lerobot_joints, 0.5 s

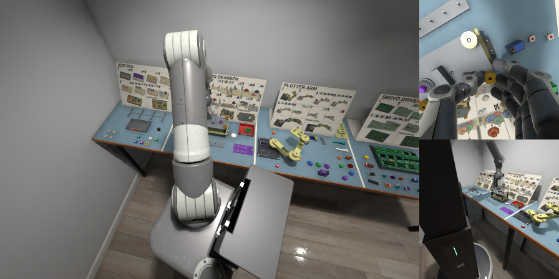R joints 59 44 -8 93 -2 49 -71, 325 -538 116, 4 -1 -100, 97 -24 4, 19, tips 0 -20 175, 30 14 176, 0 22 179, -30 15 176. Torso joints 865. Base. Head -64 56. Camera -29 92 873, 25 -50 -83, -90 -44 0
{"j1.pos": 58.6, "j2.pos": 44.1, "j3.pos": -8.2, "j4.pos": 93.1, "j5.pos": -2.0, "j6.pos": 49.2, "j7.pos": -71.2, "grip.pos": 13, "thumb_x.pos": 0.0, "thumb_y.pos": -20.2, "thumb_z.pos": 175.5, "index_x.pos": 30.3, "index_y.pos": 14.4, "index_z.pos": 176.1, "middle_x.pos": 0.0, "middle_y.pos": 22.3, "middle_z.pos": 178.7, "ring_x.pos": -30.3, "ring_y.pos": 14.8, "ring_z.pos": 176.1, "t1.pos": 865.5, "forward.pos": 0.0, "left.pos": 0.0, "turn_left.pos": 0.0, "pan.pos": -64.0, "tilt.pos": 55.9}

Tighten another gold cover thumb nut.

{"j1.pos": 45.2, "j2.pos": 46.2, "j3.pos": -24.8, "j4.pos": 94.0, "j5.pos": 11.9, "j6.pos": 50.4, "j7.pos": -19.3, "grip.pos": 3, "thumb_x.pos": 0.0, "thumb_y.pos": -12.9, "thumb_z.pos": 172.6, "index_x.pos": 30.3, "index_y.pos": 14.3, "index_z.pos": 176.2, "middle_x.pos": 0.0, "middle_y.pos": 12.5, "middle_z.pos": 175.5, "ring_x.pos": -30.3, "ring_y.pos": 14.7, "ring_z.pos": 176.1, "t1.pos": 865.5, "forward.pos": 0.1, "left.pos": -0.2, "turn_left.pos": 0.0, "pan.pos": -64.0, "tilt.pos": 55.9}
